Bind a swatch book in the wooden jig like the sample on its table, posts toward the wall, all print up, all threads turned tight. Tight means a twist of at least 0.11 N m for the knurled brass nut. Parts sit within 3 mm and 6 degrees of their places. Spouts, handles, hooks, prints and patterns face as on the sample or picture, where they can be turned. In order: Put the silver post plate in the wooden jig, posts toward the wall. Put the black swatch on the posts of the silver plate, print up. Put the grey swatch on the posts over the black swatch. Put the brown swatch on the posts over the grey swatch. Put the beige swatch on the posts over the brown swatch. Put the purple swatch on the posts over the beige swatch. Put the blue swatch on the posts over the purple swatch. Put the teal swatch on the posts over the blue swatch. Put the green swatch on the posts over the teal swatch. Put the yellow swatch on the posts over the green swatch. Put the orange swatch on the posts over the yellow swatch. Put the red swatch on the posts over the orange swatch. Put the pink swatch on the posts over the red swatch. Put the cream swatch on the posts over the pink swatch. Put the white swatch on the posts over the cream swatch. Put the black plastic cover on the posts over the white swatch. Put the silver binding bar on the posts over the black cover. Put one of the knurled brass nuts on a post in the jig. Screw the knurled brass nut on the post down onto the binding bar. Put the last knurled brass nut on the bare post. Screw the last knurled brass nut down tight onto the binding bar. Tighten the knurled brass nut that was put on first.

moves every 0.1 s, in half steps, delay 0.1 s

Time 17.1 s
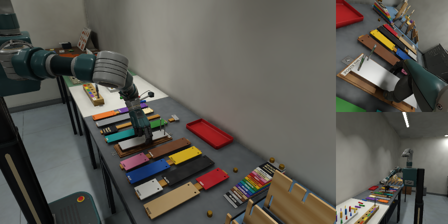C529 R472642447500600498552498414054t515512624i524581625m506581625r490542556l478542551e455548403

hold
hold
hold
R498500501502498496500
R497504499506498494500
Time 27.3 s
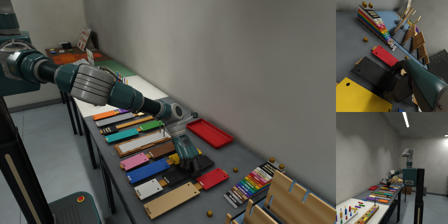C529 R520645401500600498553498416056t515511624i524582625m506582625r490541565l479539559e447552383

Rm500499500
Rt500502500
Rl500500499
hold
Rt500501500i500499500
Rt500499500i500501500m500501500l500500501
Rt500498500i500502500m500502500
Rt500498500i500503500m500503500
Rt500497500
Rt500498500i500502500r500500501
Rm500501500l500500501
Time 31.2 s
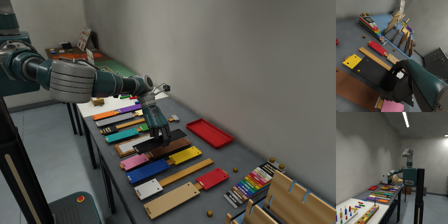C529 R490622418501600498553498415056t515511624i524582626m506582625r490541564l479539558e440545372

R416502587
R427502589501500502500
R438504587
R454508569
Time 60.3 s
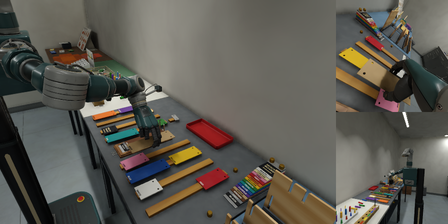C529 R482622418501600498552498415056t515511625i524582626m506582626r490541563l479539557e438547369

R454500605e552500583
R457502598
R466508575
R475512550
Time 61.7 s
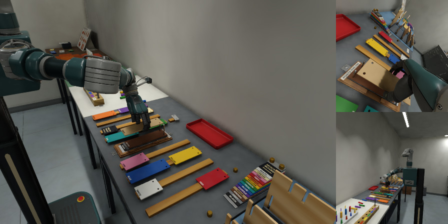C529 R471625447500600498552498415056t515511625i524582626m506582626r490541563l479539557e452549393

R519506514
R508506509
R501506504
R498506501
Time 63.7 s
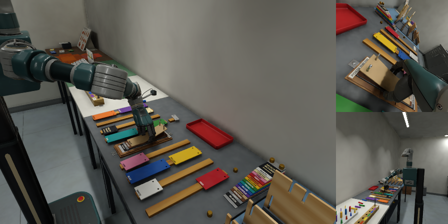C529 R475641450500600498552498415056t515511625i524582626m506582626r490541563l479539557e454556399

Rt500497500i500503500m500502500
Rm500502500
Ri500502500m500503500r500500501l500500501
Rr500500502l500500502
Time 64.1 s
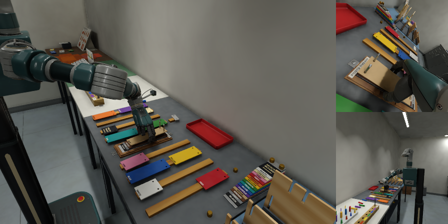C529 R475641449500600498552498415060t515509625i524584626m507584626r490541563l479539557e454556399

hold
hold
Rr500499501
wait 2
R497482502
R495466511
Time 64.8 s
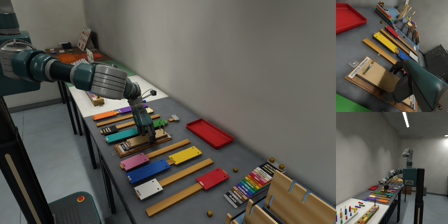C529 R475641449500600498552498415062t515508625i524585626m507586626r490540566l478539559e454556399

R484462542e510484529
R472472574
R464484598
R461492605
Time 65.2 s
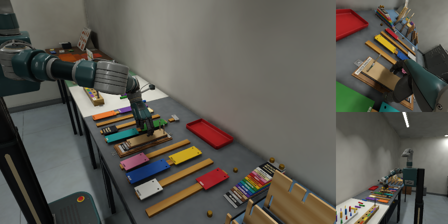C529 R473635457501600498552498415063t515508625i524585626m507586626r490540566l478539559e456554405

R460498606e510496609
R459500604e503496606
R461498605e495510601
R459500604
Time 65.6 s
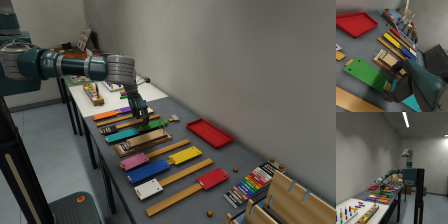C529 R466634478501600498552498415063t515508625i524585626m507586626r490540566l478539559e458554426

R461500605
R461500605
R460500603500502500500
R460500603
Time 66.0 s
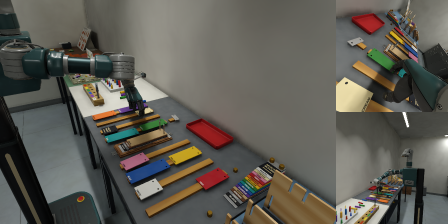C529 R458635499501600498552498415063t515508625i524585626m507586626r490540566l478539559e454558447

R461502600
R463504596
R466508590
R471510579e447524569
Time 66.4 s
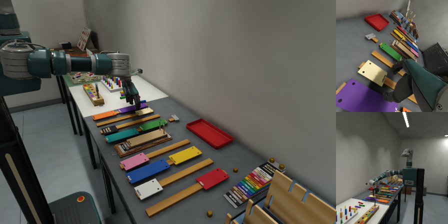C529 R451635520500600497551498414063t515508625i524585626m507586626r490540566l478539559e446561466

R479514552e459530544
R489516527e474530522
R496512508
hold
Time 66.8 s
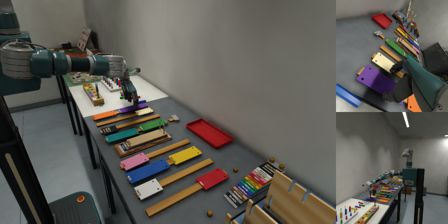C529 R446638532500600497551498414063t515508625i524585626m507586626r490540566l478539559e437566476

hold
hold
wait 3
R499500498
hold
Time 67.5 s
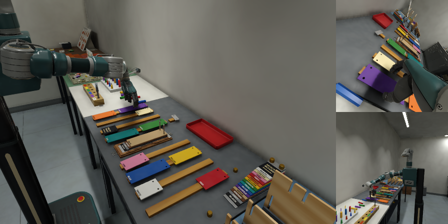C529 R447639532501600498552498414063t515508625i524585626m507586626r490540566l478539559e437567476

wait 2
R496514501e493518500
R496528501e487536499
R496534501e485534503
R497528499
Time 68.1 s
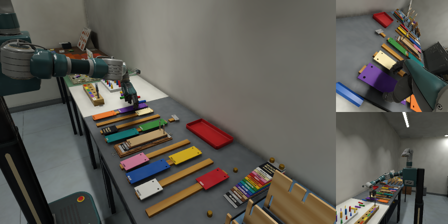C529 R446642532500600498552498414063t515508625i524585626m507586626r490540566l478539559e436571476

R497516499
hold
hold
Rt500502500i500498500m500497500
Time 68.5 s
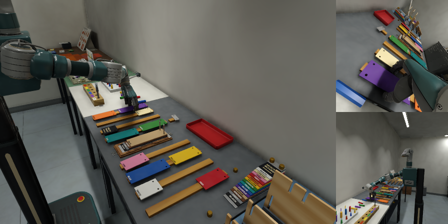C529 R446645532501600498552498414063t515508625i524585626m507586626r490540566l478539559e434573477

Rt500504500i500496500m500495500
Rm500495500
Rt500504500i500496500m500496500
Rt500501500i500500499m500499500
Rr500500499l501500499
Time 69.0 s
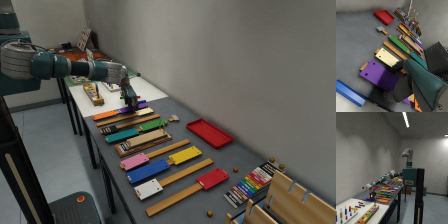C529 R446645532501600498552498414057t515510625i524582626m507582626r490540566l478539559e434573477

Ri500501500m500499499r500501498
Rt500502499i500499500m500498499
Rl500500499
Rt500502500r500500499
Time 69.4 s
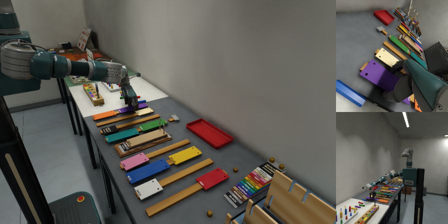C529 R446645532501600498552498414056t515510625i524582625m507581625r490541564l479539558e434573477

hold
R497498499
R497484499
R497464499
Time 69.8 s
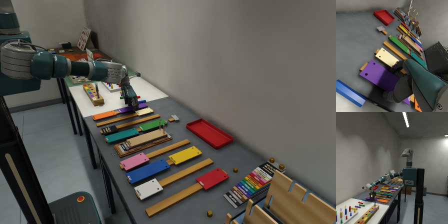C529 R446645532501600498552498414056t515510624i524582625m507581625r490540564l479539558e435573477

R499436496
R502420484
R506418462e543440464
R509430437e552422449
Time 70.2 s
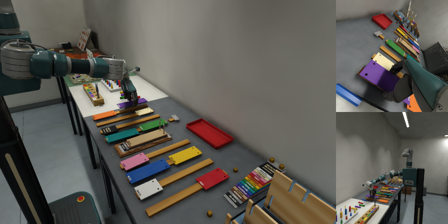C529 R446634531501600498552498414056t515510624i524582625m507581625r490540564l479539558e438567474

R513448415e554410436
R516466401e551408428
R519484394
R517492391499500503500e537454411
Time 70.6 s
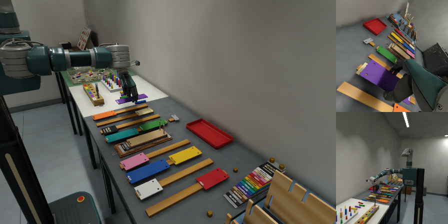C529 R449624518501600498552498414056t515510624i524582625m507581625r490540564l479539558e449550462

R517496391
R519498391
R520502393
R523500394499500498500
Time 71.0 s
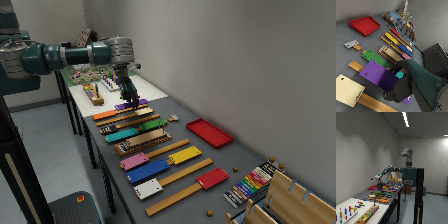C529 R453622493500600499552499415056t515510624i524582625m507581625r490540564l479539558e456543442

R526500394
R531498395
R537498396
R542498400
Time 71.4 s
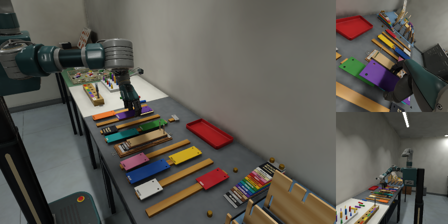C529 R458622474501600499552499415056t515510624i524582625m507581625r490540564l479539558e458541421

R544500406
R543502416
R534508439
R522512461e490498466
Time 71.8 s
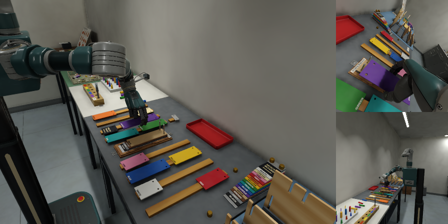C529 R468623452500600499552499415056t515510624i524582625m507581625r490540564l479539558e455540400

R511508483
R501502494
R497500499
hold
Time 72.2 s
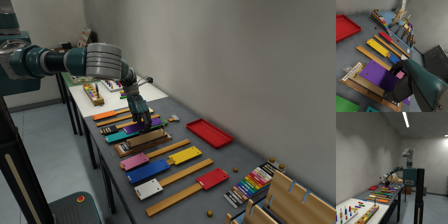C529 R472624447500600499552499415056t515510624i524582625m507581625r490540564l479539558e453540396

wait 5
R497498502
hold
hold
hold
R508502509500498500500
R520506516
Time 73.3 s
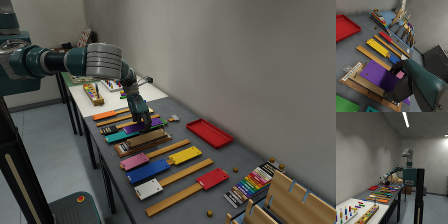C529 R472624447500600498552499415056t515510624i524582625m507581625r490540564l479539558e453540396

R524508518
R519506514500498500500
R508506509
R501506502
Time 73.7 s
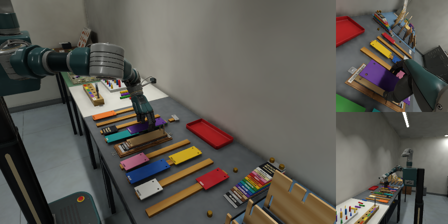C529 R476626450500600498553499415056t515510624i524582625m507581625r490540564l479539558e454541400

R497508499
R497508499
R497508502
R497506502
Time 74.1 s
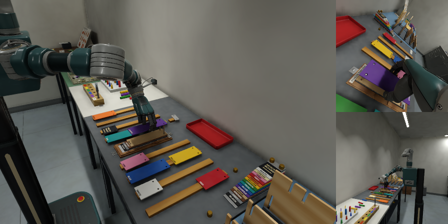C529 R477628450500600499553499415056t515510624i524582625m507581625r490540564l479539558e455542400

R498506501
R497508499
R497516499
R496526501
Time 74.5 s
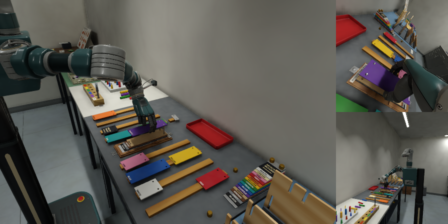C529 R477629450500600499553499415056t515510624i524582625m507581625r490540564l479539558e455542401

R497536502
R498540501
R497538499
R497530499m500499500
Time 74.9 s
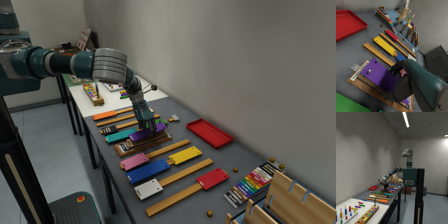C529 R477636450500600498553499415056t515510624i524582625m507581625r490540564l479539558e455546403

R496516501499500498500t500501500
Rt500499500i500501500m500501500
Rt500498500i500502500m500502500
Rt500498500i500503500m500502500
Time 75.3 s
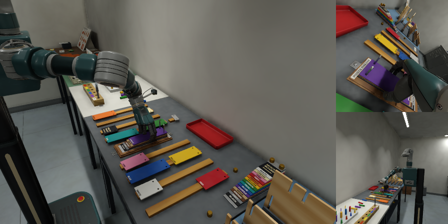C529 R477640450501600498553498415057t515510624i524582625m507581625r490540564l479539558e456548404

Rt500498500m500502500
Rt500499500i500502500m500503500r500500501l500500501
Rr500500502
hold
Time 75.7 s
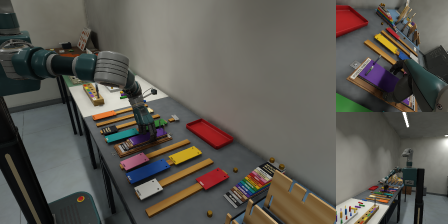C529 R477640450501600498553498415062t515508625i524585625m507585625r490540564l479539558e456548404

Rl500500501
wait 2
R498484497
R498472487
R501472458
R504484426
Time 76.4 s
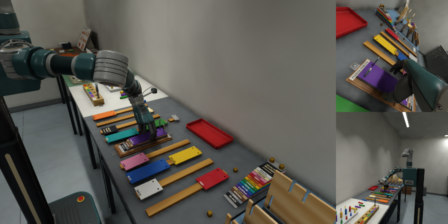C529 R477638449501600498553498415062t515508624i524585625m507586625r490540566l478539559e455547402

R505492403e463506400
R505496396500502500500e454512398
R504500394
R507500397
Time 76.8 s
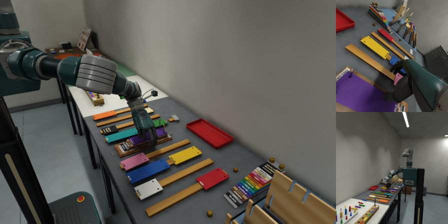C529 R478636431500600498553499415062t515508624i524585625m507586625r490540566l478539559e448547384

R507500397e437512415
R504502401499502498500
R503504410
R503506421
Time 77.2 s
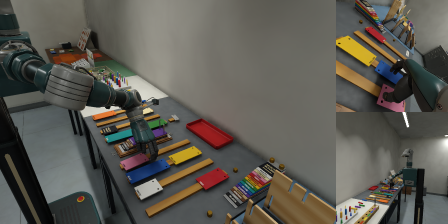C529 R480636411500600498552499415062t515508624i524585625m507586625r490540566l478539559e436549367

R502510446
R500512471
hold
hold
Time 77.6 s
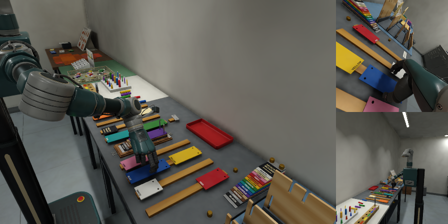C529 R481638399500600498552498414063t515508624i524585625m507586625r490540566l478539559e429550360

hold
hold
hold
R498514501
R497530502
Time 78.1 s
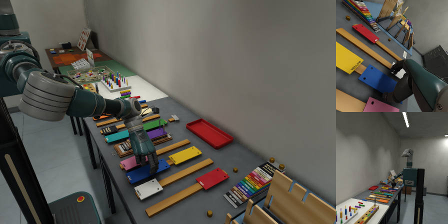C529 R481639398501600498552498414063t515508624i524585625m507586625r490540566l478539559e429550360

R498534504
R498526504
R498514501
hold
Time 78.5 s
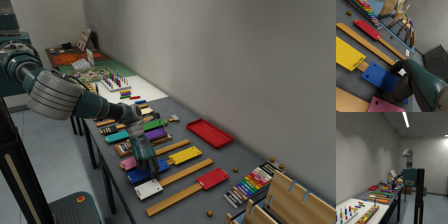C529 R481645399501600498552498414063t515508624i524585625m507586625r490540566l478539559e432551362

hold
R496498501t500503500i500496500m500497500
Rt500505500i500494500m500495500
hold
Rt500504500m500496500
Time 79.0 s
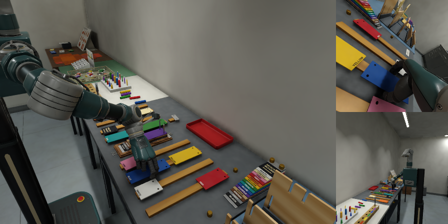C529 R481645399501600498552498414058t515510625i524582625m507583625r490540566l478539559e432551362

Rt500502500i499499500m499500500
Rm500501500r500500499l501500499
Rr500500498
hold
hold
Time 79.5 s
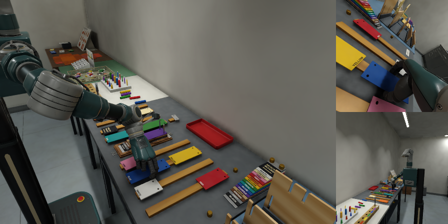C529 R481645399501600498552498414056t515510625i523581625m506582625r490540564l479539558e432551362

R498480501
R497458502
R496430508
R494416521
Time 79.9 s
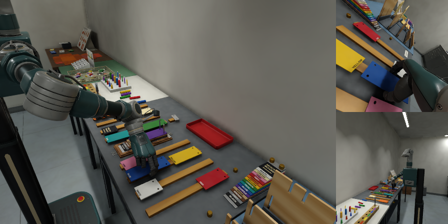C529 R481642399501600498552498414056t515511625i523581625m507582625r490540564l479539558e430550361

R490418547
R486434576
R484454599
R482472610
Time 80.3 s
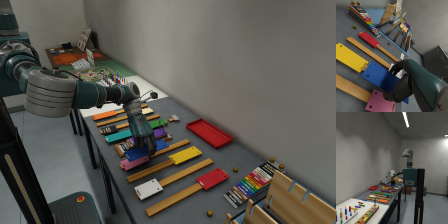C529 R479625410501600498552498414056t515511625i523581625m507583625r490540564l479539558e431548361

R480486614501500502500
R477494614
R477498611
R479502603
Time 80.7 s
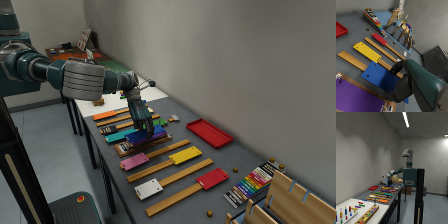C529 R475622433500600498552498415056t515511625i523581625m507583625r490540564l479539558e444547377

R485508579
R489512553
R492508524
R496502508
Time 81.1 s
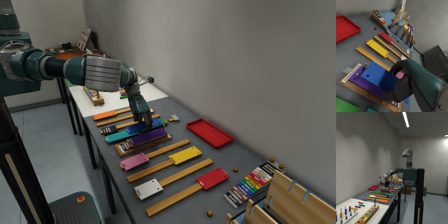C529 R473624447500600498552498415056t515511625i523581625m507583625r490540564l479539558e452548393

R497500499
hold
hold
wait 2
R510500508
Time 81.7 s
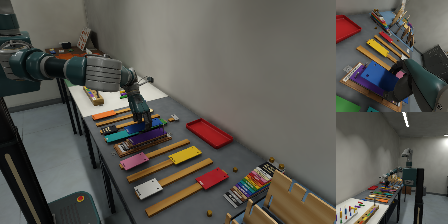C529 R473625447500600498552498414056t515511625i523581625m507583625r490540564l479539558e453548394

R520502516
R524504518
R517506515
R508506509
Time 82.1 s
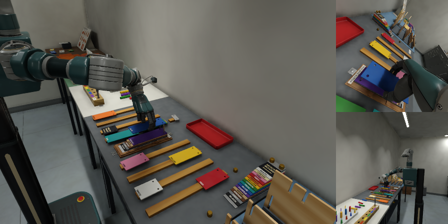C529 R477625450500600498552499414056t515511625i523581625m507583625r490540564l479539558e453548396

R502506503
R499506498
R497508499
R497508502
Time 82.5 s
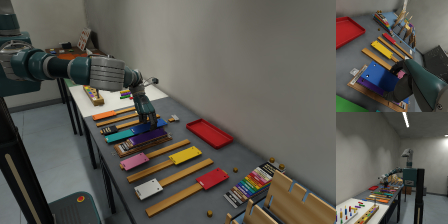C529 R478627451500600498552499415056t515511625i523581625m507583625r490540564l479539558e454549397

R497508502t499501500i501499500m500499500l500500499
R497506499
R497508499t499502500
R496514501t500502500
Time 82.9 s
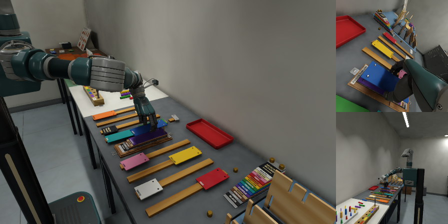C529 R478629451500600498552499415056t514510625i524581625m507582625r490540564l479539557e454550398

R496526501
R498534501t501502500
R498538501
R497536499
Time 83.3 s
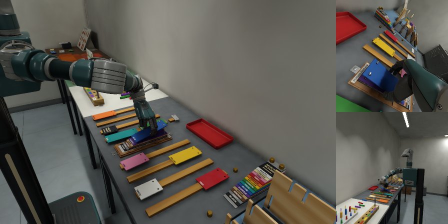C529 R478634451500600498552499415056t515510625i524581625m507582625r490540564l479539557e454552399

R496528498
R497516499t499500500
Rt500497500i500504500m500503500
Rt500496500i500505500m500504500r500500501l500500501
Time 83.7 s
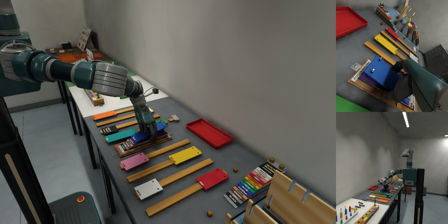C529 R478640451500600498552499414055t515511625i524581625m507582625r490540564l479539557e455555400

hold
Rt500499500
Rr500500501l500500501
Rr500500501
Ri499500500r500500501
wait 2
R496484501
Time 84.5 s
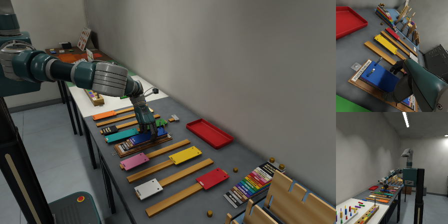C529 R478639451500600498552499414062t515508625i524586625m507586625r490540565l478539559e455555400

R491468501
R467460508
R438466515
R413478521500502500500
